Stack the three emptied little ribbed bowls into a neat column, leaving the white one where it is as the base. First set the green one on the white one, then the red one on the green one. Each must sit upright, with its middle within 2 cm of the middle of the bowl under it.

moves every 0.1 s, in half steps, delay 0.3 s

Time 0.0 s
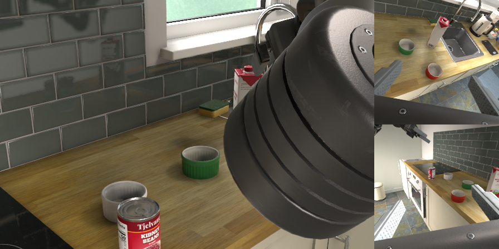C521 R658564474403507476475474593110e761601461 L539543429498550587596476515110e520524313

hold
L495508511498498499500
L488524530496496501500
L479538546492496500500
L474544557491494502500
L474544559491492502500e447584627
L476542551491492502500
L478536544492494500500e469600628
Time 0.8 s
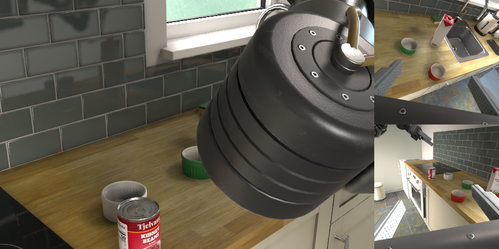C521 R658564474403507476475474593110e761601461 L535549438496554584595477519110e514528326

L481532538491494502500e488546584
L483530539491494502500e495510557
L479538554489492501500e496500561
L468552572485488502500e498500576
L460562585483488502500e502506585
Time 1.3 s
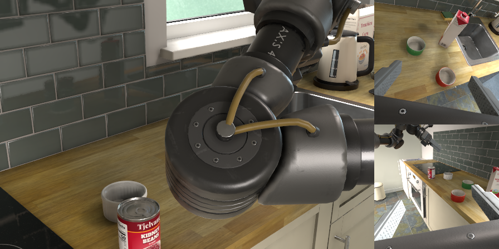C521 R658564474403507476475474593110e761600461 L530559450491560579594480526110e507546353

L462564587483488502500e507500587
L463564583482486504500e510494586
L464562579482486504500e513488582
L464566579483486502500e519486582
L462566581483486502500e521480582
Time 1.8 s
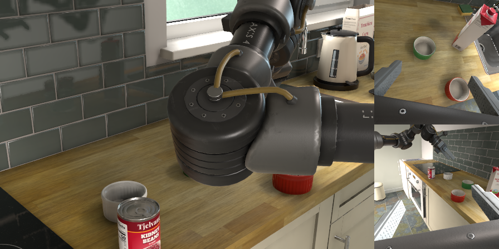C521 R658564474403507476475474593110e761600461 L521574470483571568591486538110e508546374

Re500502500 L462568579481486503500e528476586
L463570577481486503500e536486595
L469568568483486502500
L472568557485488502500
L478556542491492502500
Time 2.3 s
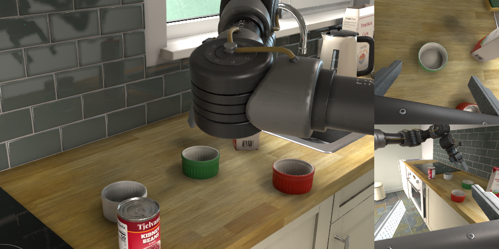C521 R658564474403507476475474593110e761601461 L511591491474581552586495550110e514542396

L486542529496496501500
L494526515
hold
L500500500
hold
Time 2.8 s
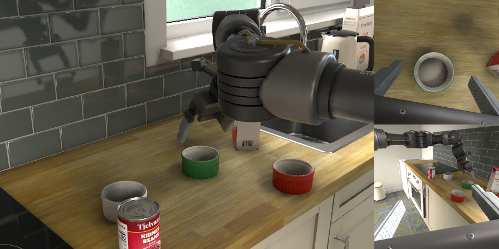C521 R658564474403507476475474593110e761600461 L506604501470585544583501556110e522545410

L500502500
L496524507
L490550514
L487568517
L487564517
L492550512
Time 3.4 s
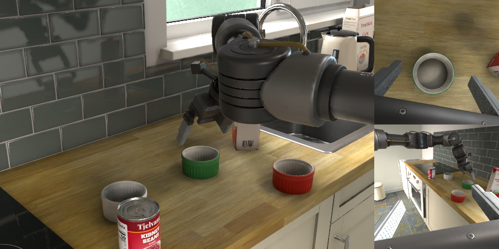C521 R658564474403507476475474593110e761600461 L506607502470585544583500556110e523548411

L494534507
L497516503
L499506502
hold
hold
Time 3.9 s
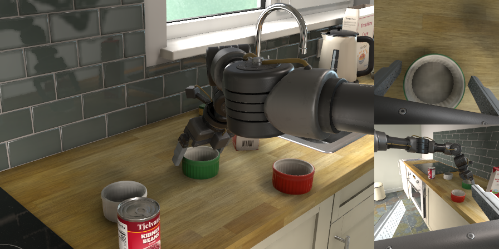C521 R658564474403507476475474593110e761600461 L503621505470585544583500556110e525554414

L500500500500500500460
L500500500500500500460
L500500500500500500460
L501498498500500500460
L501498498500500500460
L500498500500500500490
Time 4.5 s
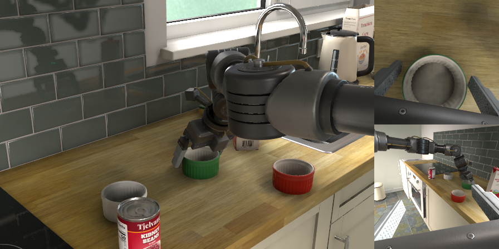C521 R658564474403507476475474593110e761600461 L503621505470585544583500556096e525554414

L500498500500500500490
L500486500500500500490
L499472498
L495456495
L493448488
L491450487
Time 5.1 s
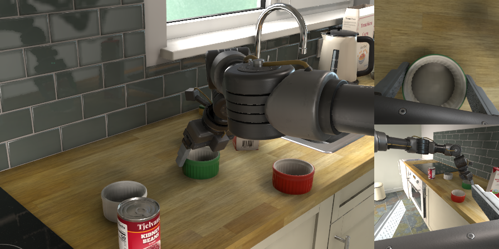C521 R658564474403507476475474593110e761600461 L503620505470585544583500555087e525552413

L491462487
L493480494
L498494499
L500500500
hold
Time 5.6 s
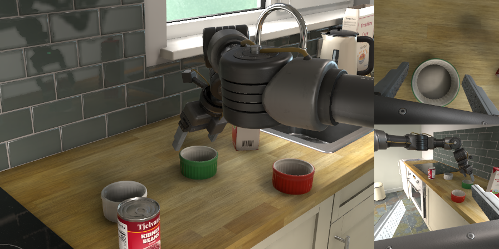C521 R658564474403507476475474593110e761600461 L501609502470585544583500556088e523547411

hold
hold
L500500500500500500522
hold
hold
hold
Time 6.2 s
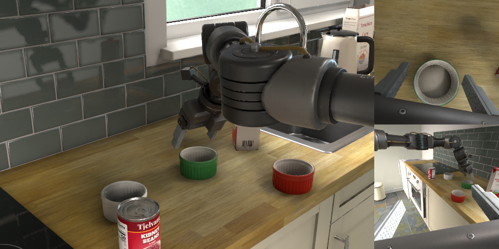C521 R658564474403507476475474593110e761600461 L501608502470585544583500556078e523547411

hold
hold
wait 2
L508520500
L514540502
L509552505
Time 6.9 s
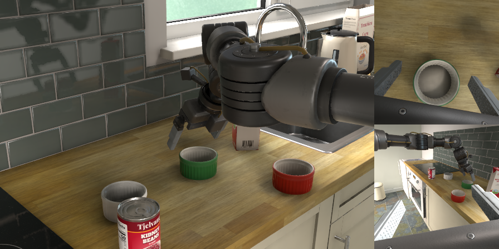C521 R658564474403507476475474593110e761600461 L501608502470585544583500556110e523547411

L500548508
L496538507
L496526505
L498512501
L500504500
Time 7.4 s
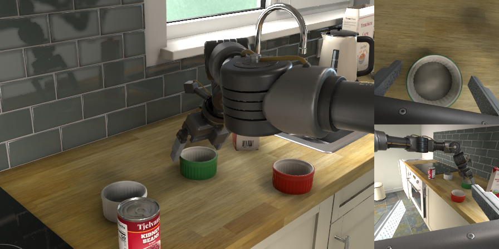C521 R658564474403507476475474593110e761600461 L502619504470585544583500555110e524553412

hold
hold
L500500500500500500460
L500500500500500500460
L500500500500500500460
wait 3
L500498500500500500460
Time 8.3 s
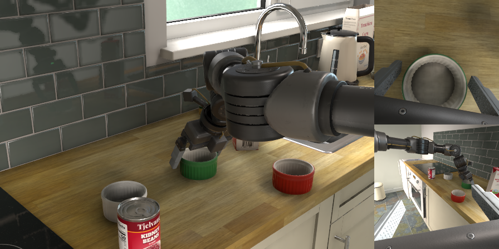C521 R658564474403507476475474593110e761600461 L502621504470585544583500556110e524554413

L500498500500500500490
L500492500500500500490
L501478498500500500490
L497462495
L492450490
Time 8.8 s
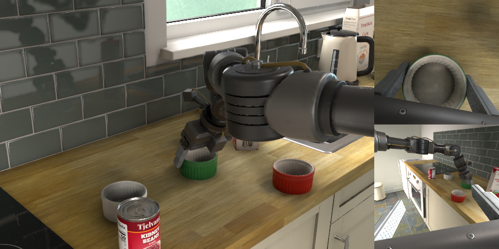C521 R658564474403507476475474593110e761600461 L502621504470585544583500556087e524554413

L491448487
L491456487
L494470492
hold
hold
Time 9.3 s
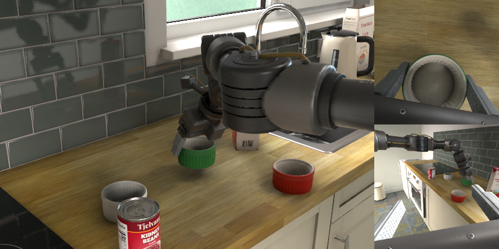C521 R658564474403507476475474593110e761600461 L500611502470585544583500556087e522548411

hold
L484488481500498500500
L467480460500496500500
L448472438500494500500
L439474426500494500500
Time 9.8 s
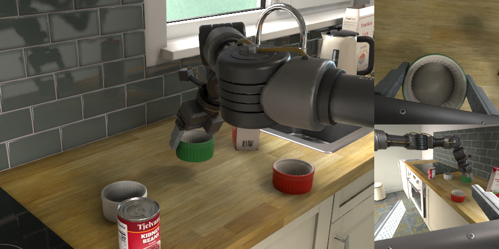C521 R658564474403507476475474593110e761600461 L500609501470585544583500556087e521547409

L433476420500492500500
L431482419500492500500
L431488419500492500500
L433492420500492500500
L436498423500492500500
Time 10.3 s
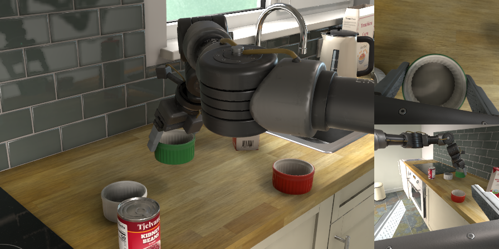C521 R658564474403507476475474593110e761600461 L483602482467585542579500561087e513545393

L441504428500492500500
L452512441
L466516458500496500500
L480520476
L491524489
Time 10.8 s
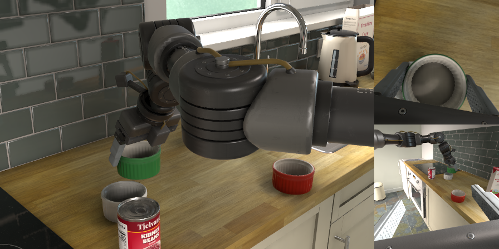C521 R658564474403507476475474593110e761600461 L468603465465585540575500566087e508545377

L499522498
L501518498
L501512498
L501508498
hold
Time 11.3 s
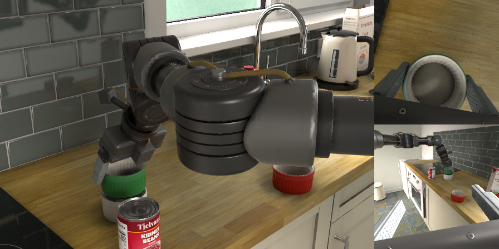C521 R658564474403507476475474593110e761600461 L464608460465585539575500566087e508547375

hold
L500504500
hold
L500504500500500500523
hold
L500500500
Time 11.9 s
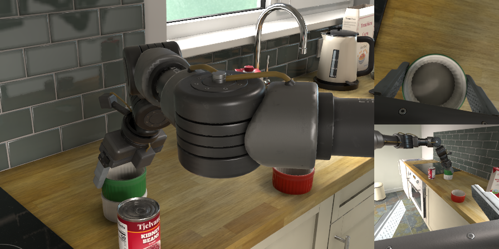C521 R658564474403507476475474593110e761600461 L464610460464585540575500566087e508548375

hold
hold
hold
hold
L504478495
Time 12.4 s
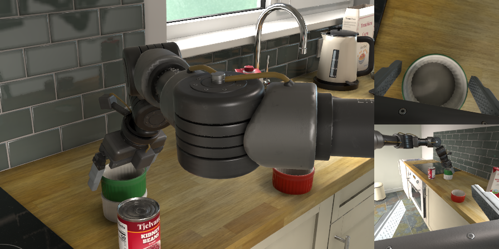C521 R658564474403507476475474593110e761600461 L464610460465585539575500566110e508548375

L511452491
Re499500502 L526430488500504500500e496468482
L544428491500508500500
L569440504500514500500
L589460514498520499500
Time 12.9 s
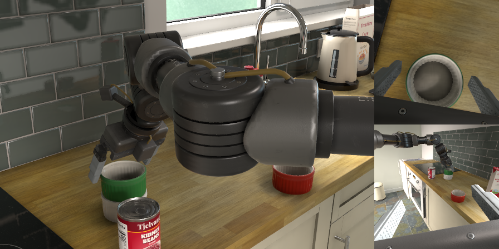C521 R658564474403507476475474593110e761600461 L467602458465585540575500566110e508544372

L603478524498522499500
L607488527499522498500
L610492530499520498500e505484520
L608498529499518498500e506470524
L608500529500518500500e507472529
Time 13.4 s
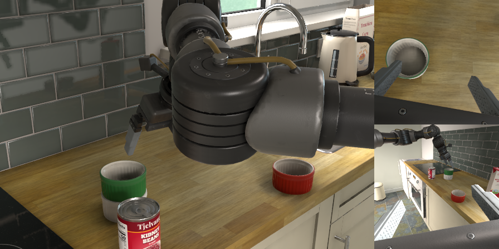C521 R658564474403507476475474593110e761601461 L489592462471585545585501553110e507541372

L608504529498520499500e509474536
L606508531499520498500e512482547
L606512531499518498500e513480545
L604516530501518498500e517484552
L603518532500518500500
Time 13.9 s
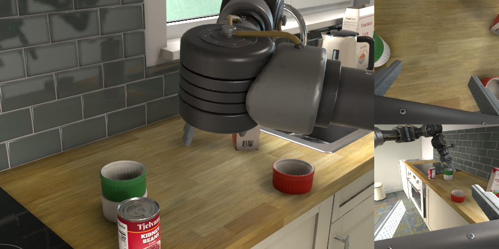C521 R658564474403507476475474593110e761601461 L517592470479585548592501538110e510535380

L603524534498518499500
L598528535498518499500
L589532532501518498500
L577536529501516498500
L554534523501512498500
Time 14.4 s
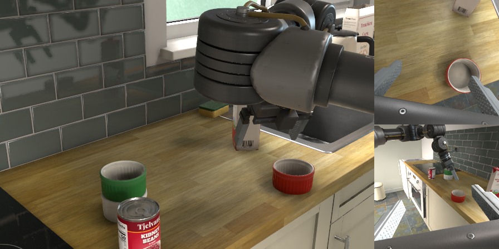C521 R658564474403507476475474593110e761601461 L545598479488586550598501522110e515533396

L535528518500508500500
L518518509
hold
hold
hold
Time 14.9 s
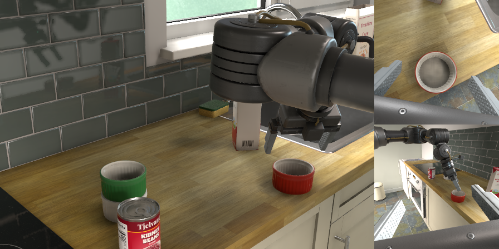C521 R658564474403507476475474593110e761601461 L556605484493586551599500514110e519537405

hold
L500526508e501508502
L500552516
L498566522
L497562520
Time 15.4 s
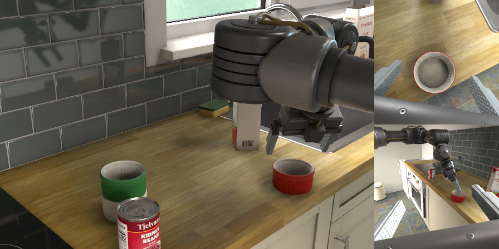C521 R658564474403507476475474593110e761601461 L556607484493586551599500514110e519538406

L496546514
L498530508
L501514504
hold
hold
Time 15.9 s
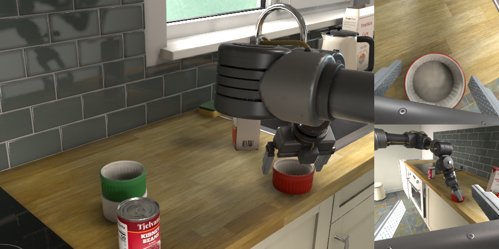C521 R658564474403507476475474593110e761600461 L555620488493586551599500514110e521546409

L500500500
L500500500500500500460
L500500500500500500460
L500500500500500500460
L500500500500500500460
L501498498500500500490
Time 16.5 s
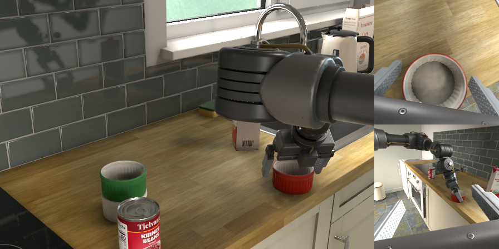C521 R658564474403507476475474593110e761600461 L555621489493586551599500514099e521546409

L500486500500500500490
L498470499500500500490
L492454498
L487446494
L485452494
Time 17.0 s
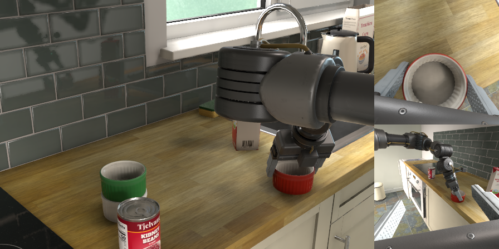C521 R658564474403507476475474593110e761600461 L555620489493586551599500514089e521545409

L486464496
L492480498
hold
hold
L477484492500496500500
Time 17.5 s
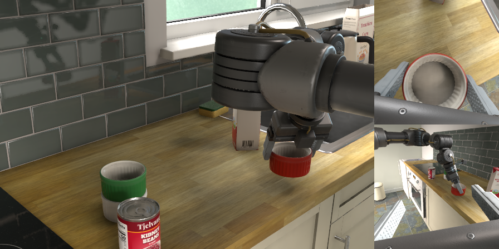C521 R658564474403507476475474593110e761600461 L552609488493586551599500514089e519540406

L452470485500490500500
L424460475500484500500e479474455
L408458471500482500500
L397460466500480500500
L397464468500480500500
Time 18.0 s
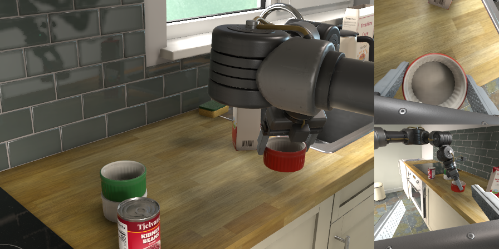C521 R658564474403507476475474593110e761601461 L546605486490586550598500518089e517537401

L395470467499480502500
L395472467500478500500
L395476465500478500500
L392478464499478502500e489494458
L393482465499480502500e491494464
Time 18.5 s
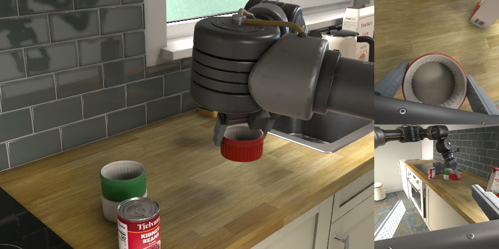C521 R658564474403507476475474593110e761601461 L519596477482586548594500535089e511534387

L393484465502480501500e492496469
L393490465502478501500e494498476
L393492465500478500500
L399498466499478502500
L407502469499480502500
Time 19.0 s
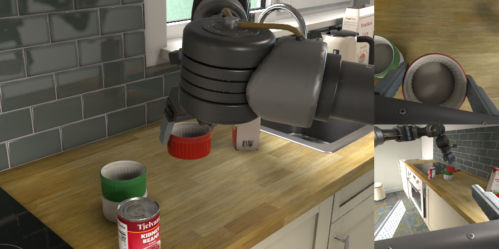C521 R658564474403507476475474593110e761601461 L489592468472586543584500554089e509534377

L424508473499486502500
L443510480500490500500
L468516489
L486522496
L498522499
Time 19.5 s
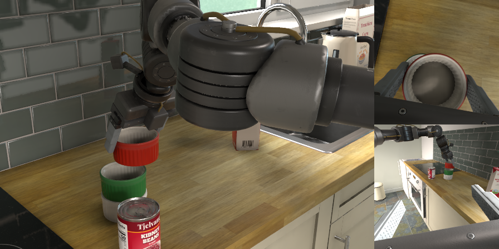C521 R658564474403507476475474593110e761601461 L468593461466586538576500565089e509535376

L501518498
L500512500
L500508500
L502504501
hold
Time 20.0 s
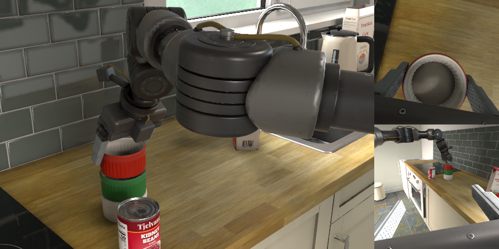C521 R658564474403507476475474593110e761601461 L464598460466586538575500567089e508537376

hold
L500504500500500500521
L500502500
hold
L500496500
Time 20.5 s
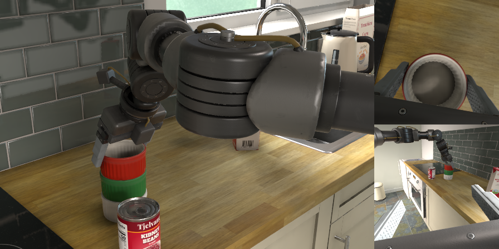C521 R658564474403507476475474593110e761601461 L465598460466586538575500566098e508537376

L505482495
L509464490
L515446483
L521434477
L524430471
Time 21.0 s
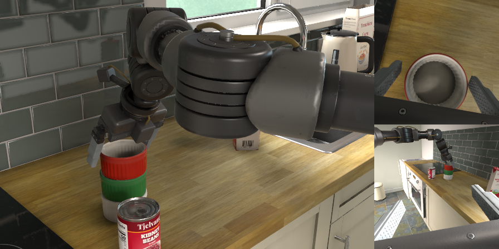C521 R658564474403507476475474593110e761601461 L465595459466586538575500567110e508536375

L526430472e500468475
L523444477e502464484
L517458484e503470488
L507480489
hold
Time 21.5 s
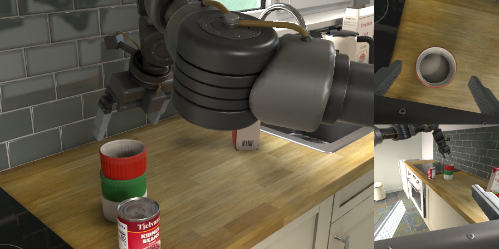C521 R658564474403507476475474593110e761601461 L472577452466586538575500566110e508529369

hold
L500500500
hold
hold
hold
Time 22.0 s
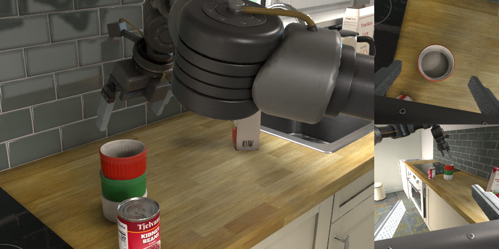C521 R658564474403507476475474593110e761601461 L472576451466586538575500566110e508527368

hold
hold
hold
hold
hold
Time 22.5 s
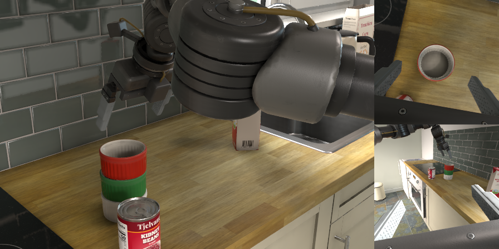C521 R658564474403507476475474593110e761601461 L472576451466586538575500566110e508527368

hold
hold
hold
hold
hold
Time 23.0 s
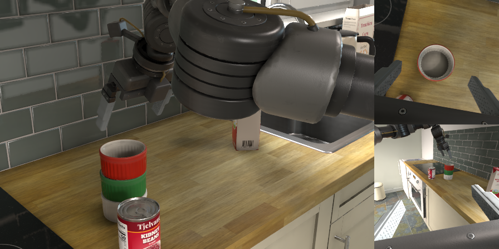C521 R658564474403507476475474593110e761601461 L472576451466586538575500566110e508527368

done
